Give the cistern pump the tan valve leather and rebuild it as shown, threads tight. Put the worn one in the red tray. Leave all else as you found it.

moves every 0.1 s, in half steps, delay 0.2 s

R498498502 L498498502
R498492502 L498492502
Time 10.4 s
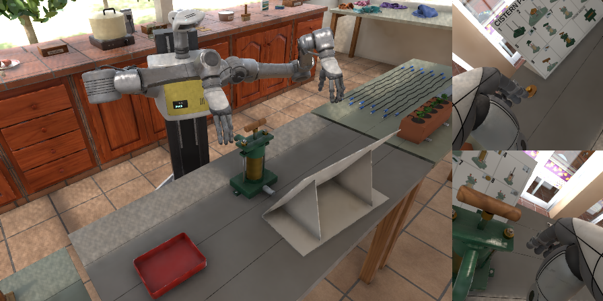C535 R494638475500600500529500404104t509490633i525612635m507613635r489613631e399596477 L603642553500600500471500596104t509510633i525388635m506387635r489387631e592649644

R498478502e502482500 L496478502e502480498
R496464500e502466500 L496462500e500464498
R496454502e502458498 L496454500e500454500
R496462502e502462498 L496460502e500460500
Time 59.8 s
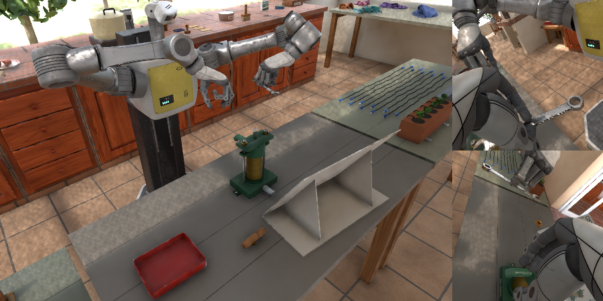C535 R489620490500600499598500520030t515528634i526574635m507574635r489543572e379573458 L534621529478597510588516544000t518460622i519438624m507451568r489454560e567596616

R500506480 L483512483
R505514458 L465528465
R507522435500502500500 L452544446500502500500
R508526421 L445550438e499522436
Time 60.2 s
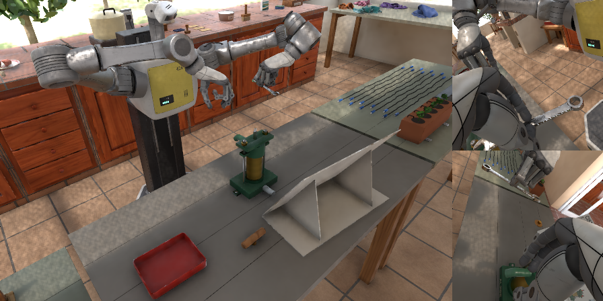C535 R489620488500600499598500520030t515528634i526574635m507574635r489543572e379573458 L533622528478597510588516544000t518460622i519438624m507451568r489454560e567597614

R510528417500502500500 L441554434e495518434
R508526423500502500500 L441552436
R507522435500502500500 L453546439498502500500
R506516449 L472538444
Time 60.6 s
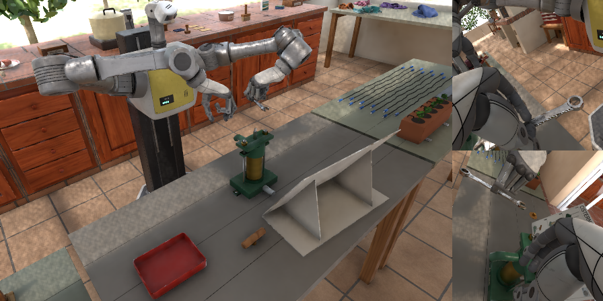C535 R491625473500600500598500519030t515528634i526574635m507574635r489543572e379579455 L522632515478597511589515543000t518460622i519438624m507451568r489454560e567600603

R504508474498502498500 L496528454
R501502492 L512514467
L513504485
hold
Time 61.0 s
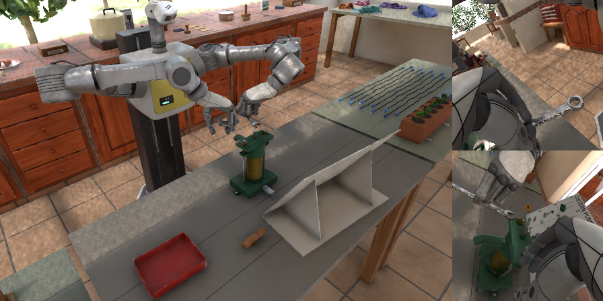C535 R492629462500600501598500518030t515528634i526574635m507574635r489543572e380583453 L516641503478597512589515542000t518460622i519438624m507451568r489454560e565605591

R498498504500500500500 L500498502
hold
hold
hold
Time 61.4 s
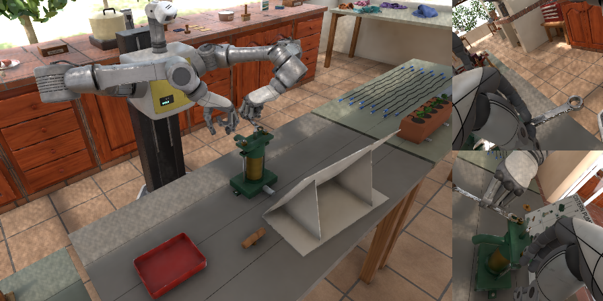C535 R492629462500600500598500518030t515528634i526574635m507574635r489543572e379583453 L518642501478597511589516543000t518460622i519438624m507451568r489454560e564606589

L500498504
R500496504
hold
hold
hold
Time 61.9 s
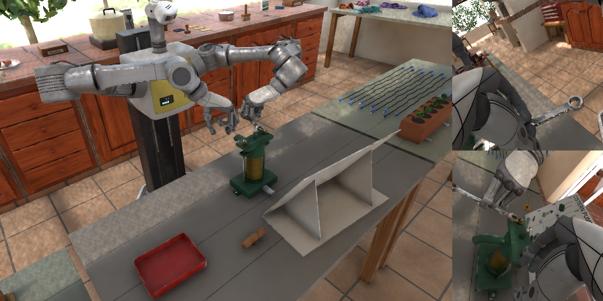C535 R492629462500600500598500518030t515528634i526574635m507574635r489543572e380583453 L518642501478597511589516543000t518460622i519438624m507451568r489454560e565606589

R496500530498494498500e504490504 L500496502502498496500
R495502561494488498500e504488504 L502494500503496492500
R493502587490482497500e508490503 L500494502505496490500
R494502601490478497500e514492503 L500496502505498490500
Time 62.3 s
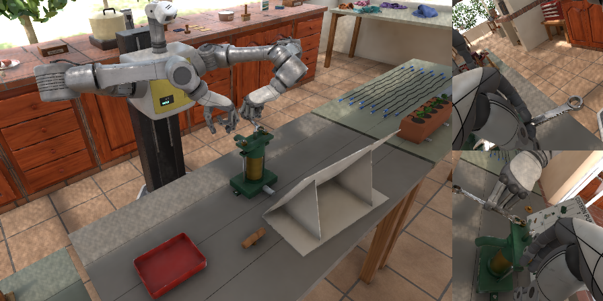C535 R492629465501600499598499520030t515528634i526574635m507574635r489543572e379582454 L518641501479597512589514543000t518460622i519438624m507451568r489454560e564606589

R492504607490476497500e518488505 L504498498
R494504607490476497500 L508498493500500496500
R496504607490478497500 L506500496
R504506606492478497500 L502502498
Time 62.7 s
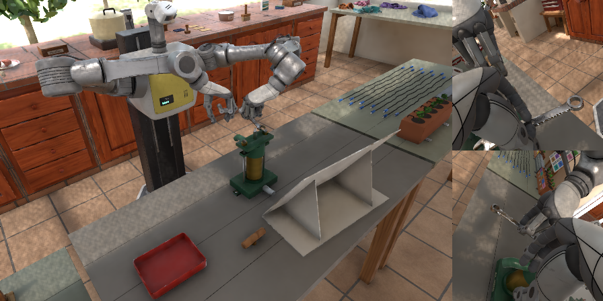C535 R491630485504600491594500535030t515528634i526574635m507574635r489543572e381579455 L519641501484598514589508545000t518460622i519438624m507451568r489454560e564603588

R524508598494482496500 L498502498500496500500
R549510587496486496500 L498500496500494500500
R571512567498492498500e601498514 L504498500500500500500
R580514550e600500518 L508498501498508500500
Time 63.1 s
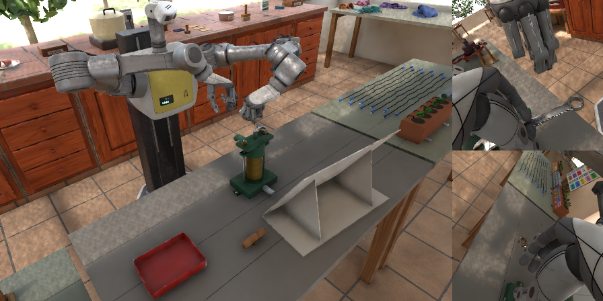C535 R495632506508599485588500548030t515528634i526574635m507574635r489543572e391576456 L520642500485598514588507546000t518460622i519438624m507451568r489454560e563603587

R571512535 L504498502500506500500
R554512524500500498500 L498498500500498500500
R527524514 L496496498
R508540505
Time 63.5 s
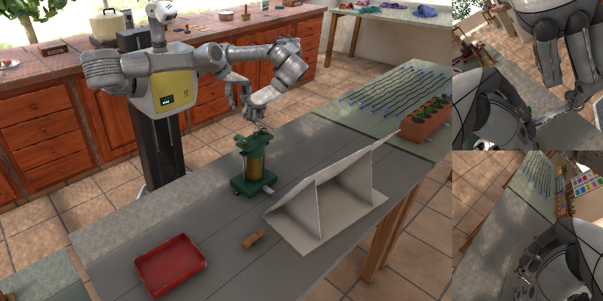C535 R510635515508599485587501550030t515528634i526574635m507574635r489543572e411576459 L521642499485598514590507544000t518460622i519438624m507451568r489454560e563604586

R498546498
R498542498
R498524500
hold
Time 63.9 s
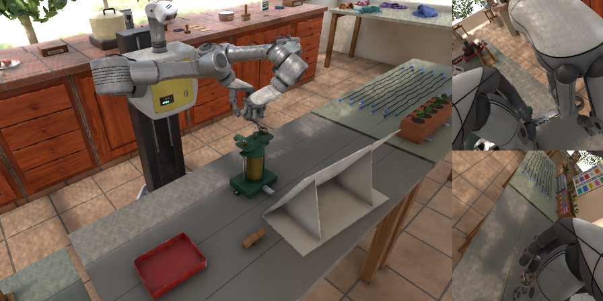C535 R513643516508598485587501550030t515528634i526574635m507574635r489543572e416580459 L521642499485598514589507545000t518460622i519438624m507451568r489454560e563603586

hold
hold
R498500500
R498500500t500503500i500499500m500498500
Rt501506500i500495500m500495500
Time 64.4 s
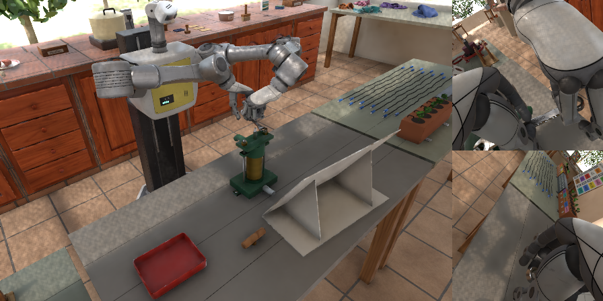C535 R513645516508598485587500550030t515528634i526574635m507574635r489543572e417583458 L521642499485598514589507545000t518460622i519438624m507451568r489454560e563603586

Rt501509500i500492500m500492500
Rt502510500i500490500m500490500
Rt501504500i500495500m500495500
Rt501504500i500495500m500495500
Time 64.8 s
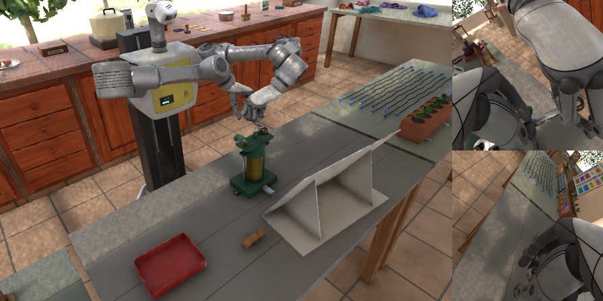C535 R513645516508599485587500550020t516533634i526570635m507569635r489543572e417583458 L521642499485598514589507545000t518460622i519438624m507451568r489454560e563603586

Rt500503499i500498499m500498499r500500499
Rt501508497i499496498m500496498r500500497
Rt500499500i499500500m500499500r500500499 Lt501493497i501506498
Rt500504499i500498500m500498500
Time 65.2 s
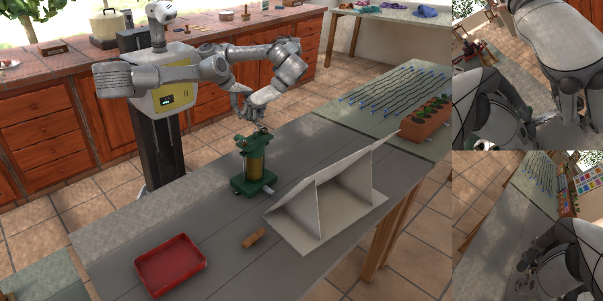C535 R513645516508598485587500550007t517539634i526562635m507562635r489543572e417583458 L521642499485598514589507545000t518460622i519438624m507451568r489454560e563603586

Rt500509497i500496499m499496498r500501498
Rt501515495i499493498m499493497r500500497
Rt501511496m500496498r500500497
Rt500507498i499498500r500500497 Lt501494498i500504498
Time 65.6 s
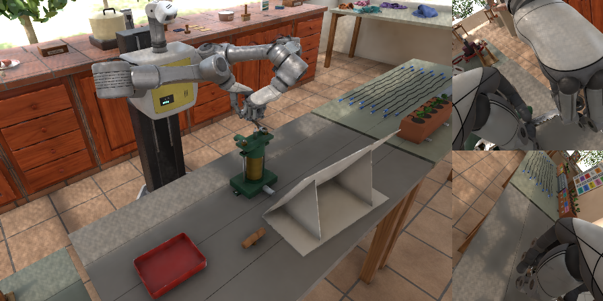C535 R513645516508598485587500550000t517543633i525560634m507559634r489544570e417583458 L521642499485598514589507545000t518461622i519438624m507451568r489454560e563603586

Rt499492503i501503502m501506503r500500504 Lt500498499i500501499
Rt498491503i501503501m500506503 Lt500501500i500499500
Rt498491503 L496500500
Rt499496501 Lt500501500i500499500
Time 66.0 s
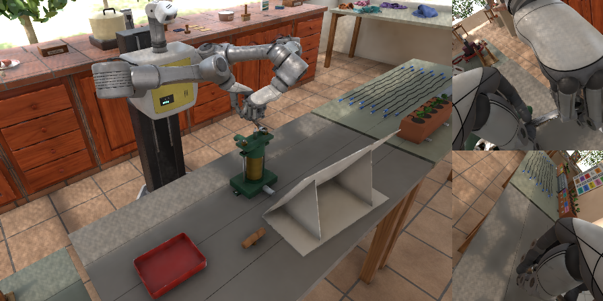C535 R513645516509598485587500550000t517543633i525559635m507558634r489543569e417583458 L521642499485598514589508545000t518461622i519439624m507451568r489454560e563603586

Rt500501500 Lt500502500i500497500m500500501r500501501
Lt499505500i499494500m500501506r500502505
Li499494500r500501506
Rt500502499 Lm500500506r500501506
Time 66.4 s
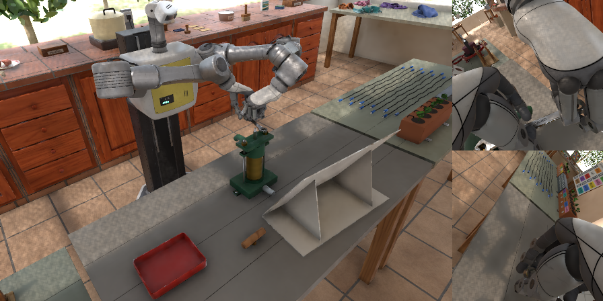C535 R513645516508598485587500550007t516538635i525561635m507562636r489544571e417583458 L521642499485598514589507545003t517463622i519436624m507451569r489454560e563603586

Lm500500506r500501506
Rm500499499 Lm500501505r500501505
Lm500500502r500501504
Lm500500502
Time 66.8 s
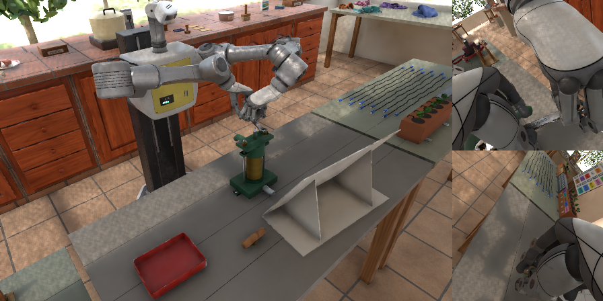C535 R513645516508598485587500550006t517540634i525561635m507562636r489544571e417583458 L521642499485598514589507545009t517467622i518431624m507452577r489456568e563603586

R498498500 L496498500502502498500
hold
R494498494 L498496500502502496500
R489498493 L498492498
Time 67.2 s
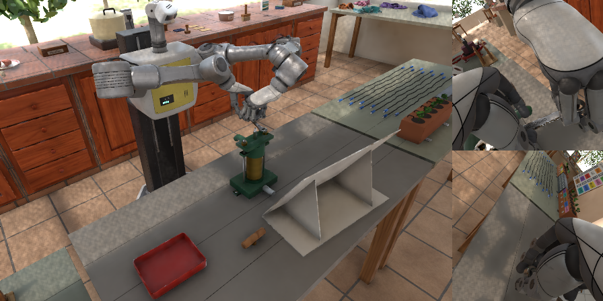C535 R513645516508598485587500550005t517540634i525561635m507561635r489544571e417583458 L521642499486598514589506545009t517467622i518431624m507453580r489457571e563603586

R502498498m500499500 L498490496502502496500
R514498503 L500490496
R508500499m500500501 L504494496
R493498492 L504496496
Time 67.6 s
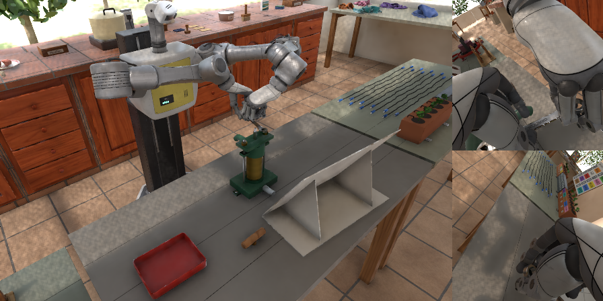C535 R513645515509598485587500550005t517540634i525561635m507561635r489544571e416583458 L521640498488598516590504544009t517467622i518431624m507453580r489457571e562602584

R493498490 L502498494
R501498492 L500498496e495496488
R506500494m500500499e504498504 L500498498
R506498496
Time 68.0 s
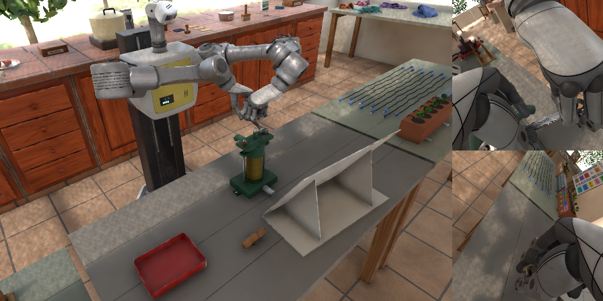C535 R513645514509598485587500550005t517540634i526561635m507561636r489544571e416583458 L522640497488598516590504544009t517467622i518431624m507453580r489457571e562602583

hold
R496498504
R494498504
hold
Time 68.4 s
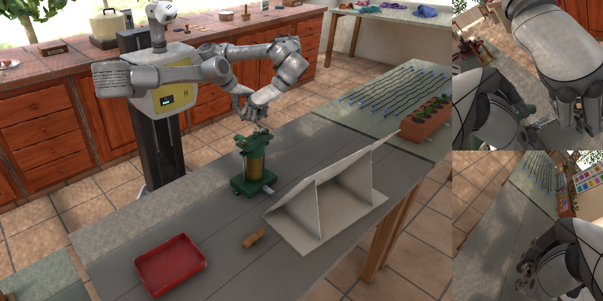C535 R515645513508599485587500550005t517540634i526561635m507561635r489544571e416583458 L522640497488598516590504544009t517467622i518431624m507453580r489457571e561601583

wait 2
R494498500
R488498497500498500500 L496498500500496498500
R479498492 L494498498500494498500
R473498488500496500500 L492498499500492500500
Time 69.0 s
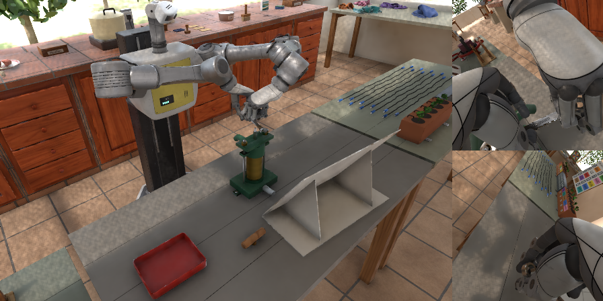C535 R514645513508598485587500550005t517540634i526561635m507561635r489544571e416583458 L522640497488598516590504544009t517467622i518431624m507453580r489457571e561601583

R469498482500494500500i500499500 L490498497500486500500
R466500479500492500500i500497500 L488498495500482500500
R464500471500490500500 L483498491500476500500
R461500463500488500500i497490498 L481498487500470500500
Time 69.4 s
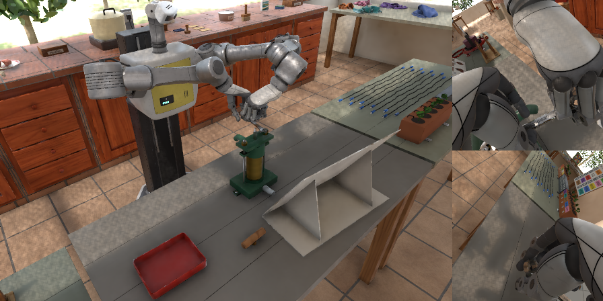C535 R509645511509598485585500553008t517540634i527566637m507561635r489544571e411583456 L521640496488598515587503550009t517467622i518431624m507453580r489457571e562600584

R463500457500488500500i496488497m500498500 L479498486500464500500
R464500455500486500500i496487497m500497500 L479498484498462500500e501478518
R470500452500486500500i496487496 L481500481498460500500
R474500452500486502500i497489496 L482500479500460500500
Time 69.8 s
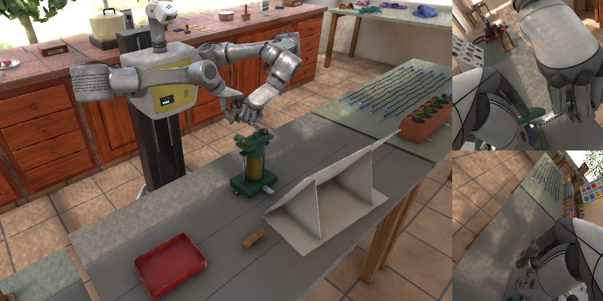C535 R503645506511598486580500560009t517540634i528567637m507563635r489544571e401584454 L518640494485598513575503566009t517467622i518431624m507453580r489457571e562598587

R474498452500486502500m500501500e467508494 L484500479500460500500
R476496454500486500500i499498499e469510494 L487498481498462498500
R481496459500486500500i500501500e477514494 L487496485498466498500
R488498469500488502500i500502501 L489496487498472500500
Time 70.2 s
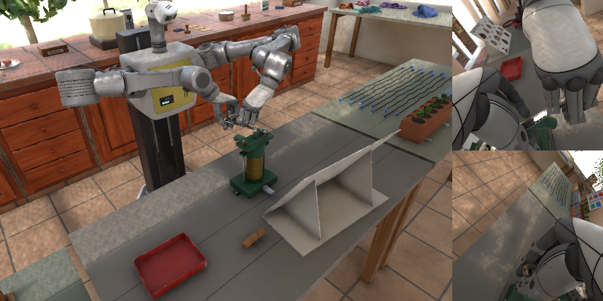C535 R497645496512598487573500568002t517540634i524555633m507560636r489544571e393586452 L514640489482598509553502585009t517467622i518431624m507453580r489457571e562592590

R495500482i501502501 L493498490498482500500
R500500496i501503501 L498500498
R506498520 L500500504498502500500
R509498535500502500500i501503501 L501500508500508500500
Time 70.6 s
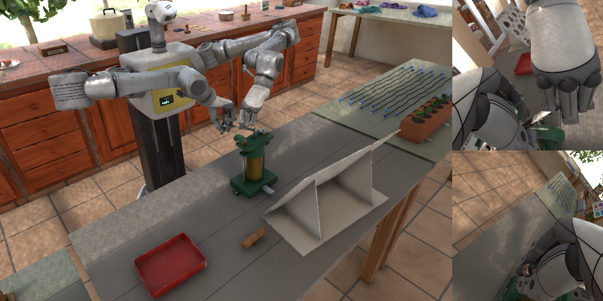C535 R494645489513598488568500574004t517539634i524557634m507561636r489544571e389588451 L512640486481598504536503593009t517467622i518431624m507453580r489457571e561588591

R504498532 L501502508
R499498516500502500500 L498506504500504500500
R496498504 L496510502
R496498502 L494510502
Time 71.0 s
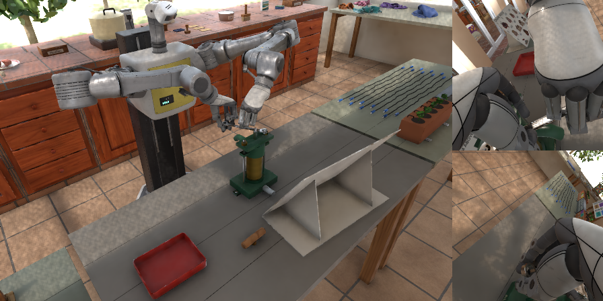C535 R496645493512599488568500573005t517540634i526560635m507561636r489544571e391587452 L513640487481598505538503592009t517467622i518431624m507453580r489457571e561589591

R496498502 L496506502
L498502502
hold
hold
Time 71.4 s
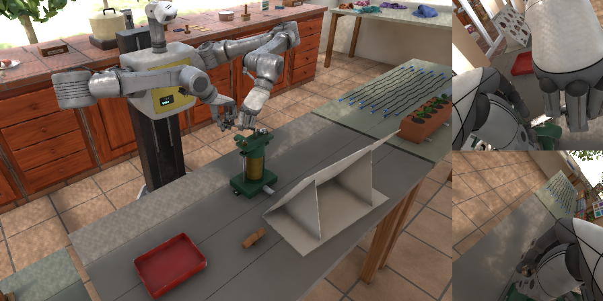C535 R495645494512598488569500573006t517540634i526561636m507561636r489544571e391587452 L512642487481598505539503592009t517467622i518431624m507453580r489457571e561590591

hold
Lt500497500i500504500
Lt501496500i501505500
Ri500501500 Lt501496500i501505500
Lt501496500i501505500
Lt501496500i500505500
